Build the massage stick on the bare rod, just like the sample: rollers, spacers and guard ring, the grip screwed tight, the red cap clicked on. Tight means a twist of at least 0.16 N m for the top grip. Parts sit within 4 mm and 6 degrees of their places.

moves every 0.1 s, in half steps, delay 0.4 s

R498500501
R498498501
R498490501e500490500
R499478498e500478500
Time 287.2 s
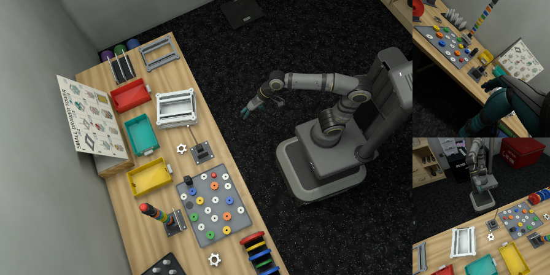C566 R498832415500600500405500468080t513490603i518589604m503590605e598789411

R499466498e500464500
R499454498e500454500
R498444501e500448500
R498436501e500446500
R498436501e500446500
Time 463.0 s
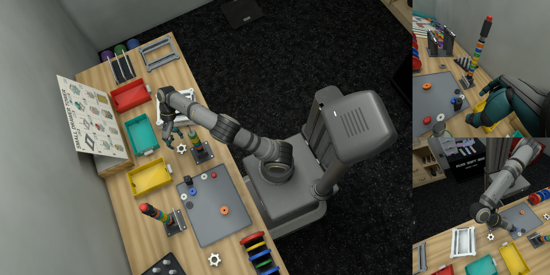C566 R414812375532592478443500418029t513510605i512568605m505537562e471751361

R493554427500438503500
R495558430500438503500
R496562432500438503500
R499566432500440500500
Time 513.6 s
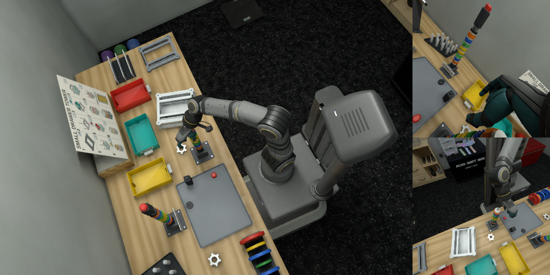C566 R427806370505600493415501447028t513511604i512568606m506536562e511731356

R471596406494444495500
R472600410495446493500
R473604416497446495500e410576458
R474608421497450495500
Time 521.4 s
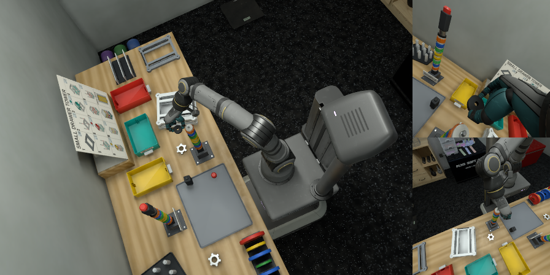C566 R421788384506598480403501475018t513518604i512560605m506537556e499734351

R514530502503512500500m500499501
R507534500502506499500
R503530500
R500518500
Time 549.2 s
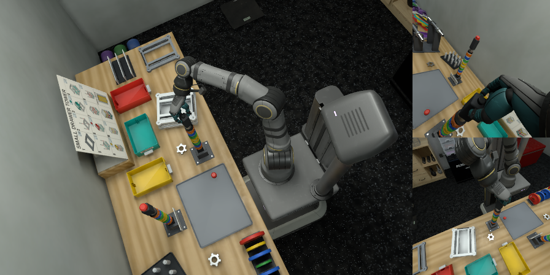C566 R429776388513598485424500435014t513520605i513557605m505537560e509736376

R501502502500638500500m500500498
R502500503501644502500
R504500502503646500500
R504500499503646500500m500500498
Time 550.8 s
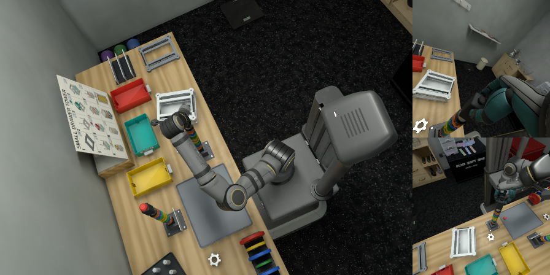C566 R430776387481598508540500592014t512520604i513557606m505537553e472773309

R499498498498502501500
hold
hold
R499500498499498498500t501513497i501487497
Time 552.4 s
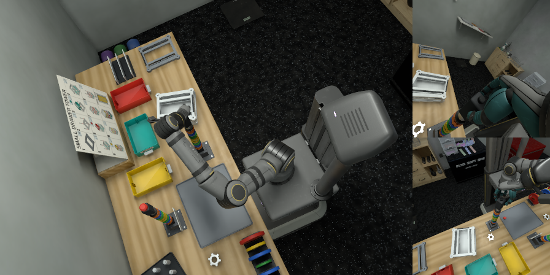C566 R429776387483598508545500589026t513513604i513565606m505538554e476767308

R495502506501356502500
R495506506500354500500m500500501e554414645
R493506505500354500500e513440649
R492504503500354500500e498458665
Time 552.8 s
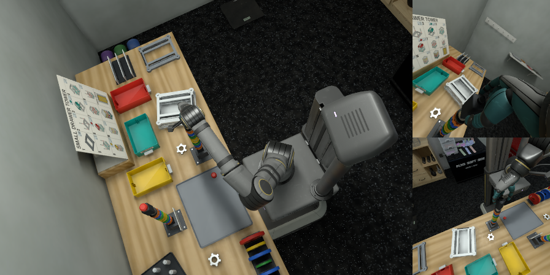C566 R430775387482598492465501593034t513507604i513572606m505537561e497751308

R494500502500356503500
R497496502498366504500
R498496501498382504500
R498498501500412503500e494532645
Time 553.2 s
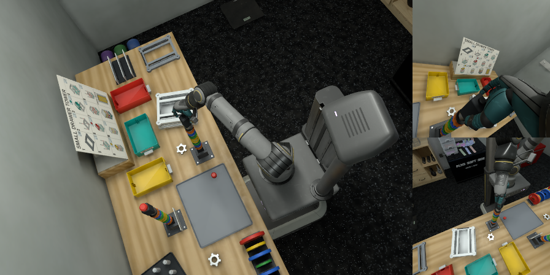C566 R430776387495598481406502535034t513507604i513572605m505536562e509735331

R497502502498440501500
R498502501500468500500
hold
hold
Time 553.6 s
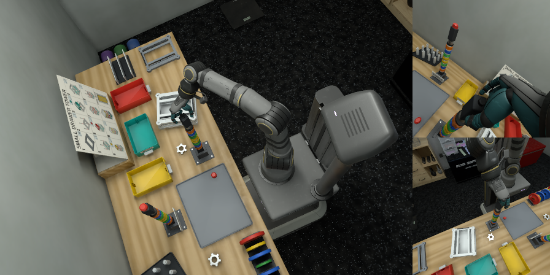C566 R429776387509598482410501457034t513507604i513572605m505537562e511733364

R499500498
hold
hold
Rt500506500i500495500
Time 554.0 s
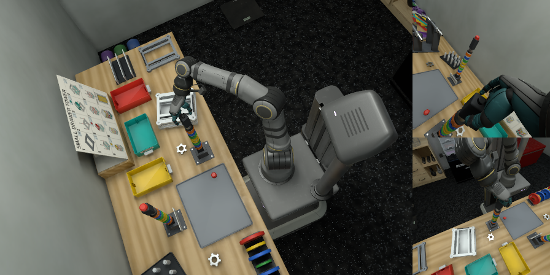C566 R429776388513598485424500435034t513507604i513572605m505537562e509737376

Rt500511500i500489500
Rt500512500i500488500
Rt500511500i500488500
Rt500508500i500495500
Rt500498500i500499500
Rt500504499i500493498m500500499
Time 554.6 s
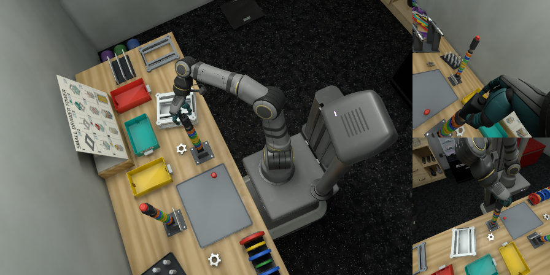C566 R429776388513598485424500435027t513512604i513567606m505537562e509737376

Rt501510497i502486496m500500497
Rt501516496i502484495
Rm500500497
R499500498500510500500t501516496i502484496m500500497
R499498498500530500500
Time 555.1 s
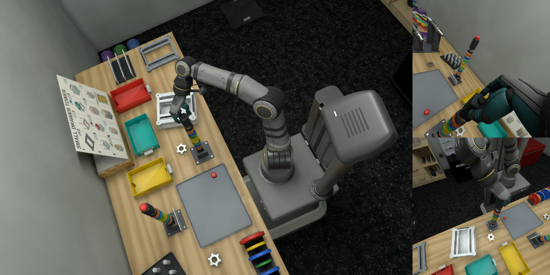C566 R429776387513598485424500435015t513519604i513557605m505537561e509737376

R502498499500560500500m500500497
R502500499500594500500
R503502500500620500500e477484285
R501502502500638500500t504516496i501484495m500500498
R502500503501644502500
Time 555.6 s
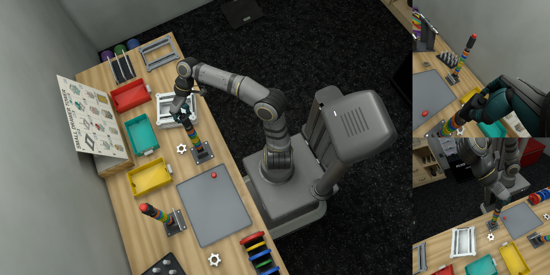C566 R429776387512598484420500439014t512520604i514557605m505537558e510736373

R503500500501646502500
R504500499503646500500m500501498
R503500498502644499500
R500500497502644499500
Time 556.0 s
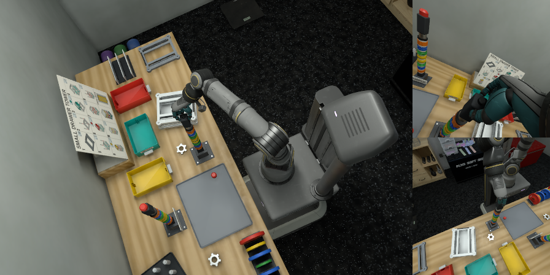C566 R429776387499598480400501508014t511520604i513557606m505537555e507732342

R499500496500646500500
R499500496502646499500
R499500496502648499500
R498502497502640499500e396578540
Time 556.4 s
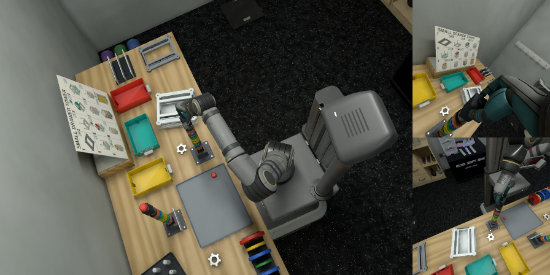C566 R430776387484598488440500580015t512520604i513557606m505538553e497748312

R498502497502628499500e413544558
R499502498500604497500e442508557
R499500498499576498500e470482548
R499500498499548498500
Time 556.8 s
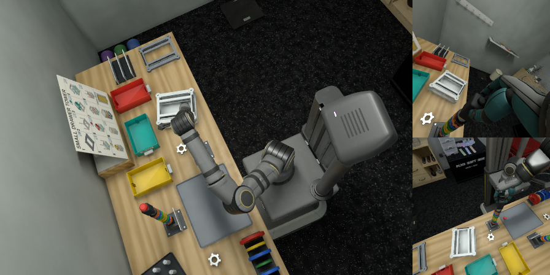C566 R430776387480598501510501599015t512519604i513557606m505538553e480768305

hold
hold
hold
hold
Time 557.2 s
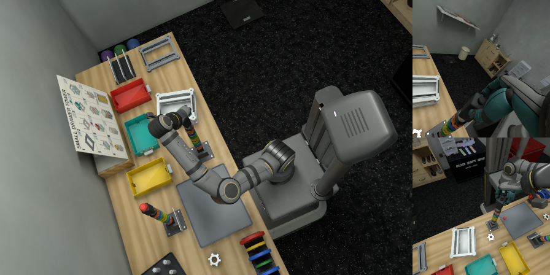C566 R430776387486598515571500570015t513519604i513556605m505538552e468773313

Rt502512497i501488497
R499500498498494501500t501504499i501496499
R499500498498490501500t500499500i500501500
R499500496499486498500t500499500
R499498498499476498500t500498500i500502500
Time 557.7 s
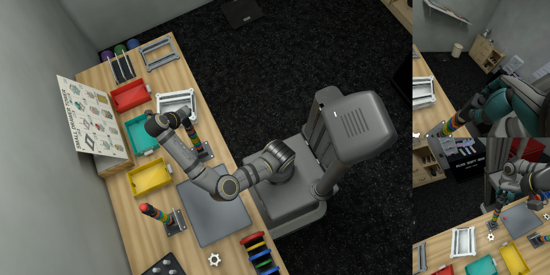C566 R430776388487598516576499565015t513519604i513556605m505538552e467772316

R499498498499462498500t499498500i500502500
R501496502500428500500t499495500i500507500m500500502
R501494502500396500500t500490500i500512500m500499505
R502494503500372500500t500491500m500498506
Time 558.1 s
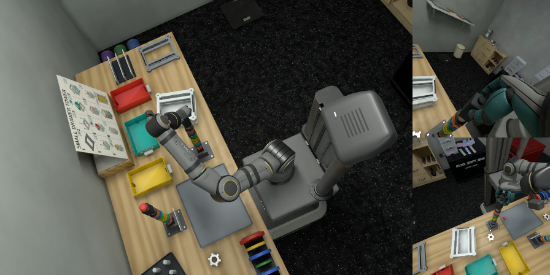C566 R430777387486598515574500568018t513518604i513558606m505538552e468771315

R501494504500360500500m500499506
R499498506500356500500m500500505
R499500506501354502500e626382556
R496500505501354502500
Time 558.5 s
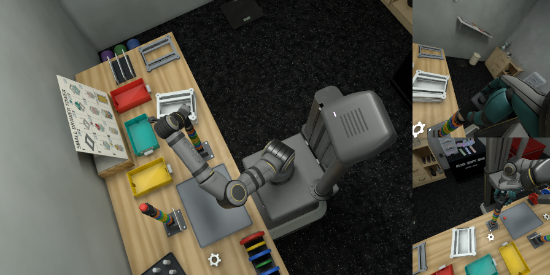C566 R429776387483598510553500585023t512514604i513563606m505538554e476768308

R496502505501356502500m500500501
R495506506500356500500e549416641
R493506505500354500500e511440648
R492504503500354500500e500456668
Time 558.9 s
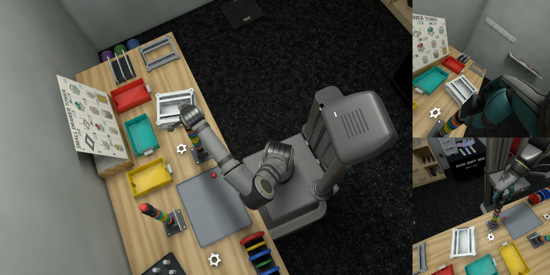C566 R430775387482598492465501593034t513507604i513571606m505536561e497750308

R494500502500354503500
R497496502498366504500
R498496501498382504500
R497498502500412503500
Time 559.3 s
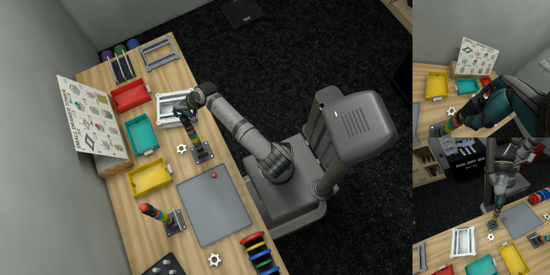C566 R430776387492598482411501545035t513507604i513571606m505536562e508735330

R497502502498440501500e484530592
R498502501500468500500
R499502498
hold
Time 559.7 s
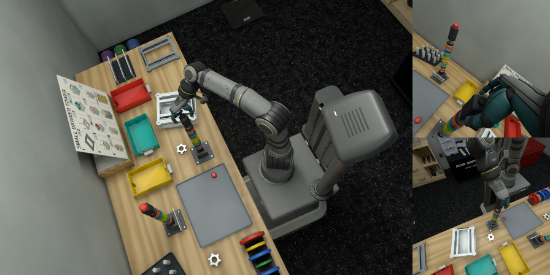C566 R429776387508598482406501465035t513507604i513571606m505536562e511733364

hold
hold
Rt500506500i500496500
Rt500512500i500490500
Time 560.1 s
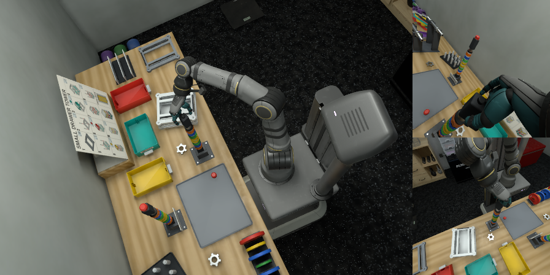C566 R429776388513598485424500435035t513507604i513571606m505536562e509736375

Rt500512500i500489500
Rt500511500i500488500
Rt500508500i500494500
Rt500503500i500494500
Rt501503499i501493498
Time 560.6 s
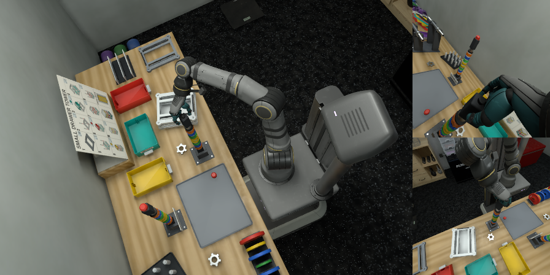C566 R429777387513598485424500435028t513511605i513567606m505536562e509736375

Rt501509497i502487496m500500498
Rt501516495i502483494m500500497
Ri502485495
R500498500500510500500t501517496i502484496m500500497
R500498500500530500500t502517496
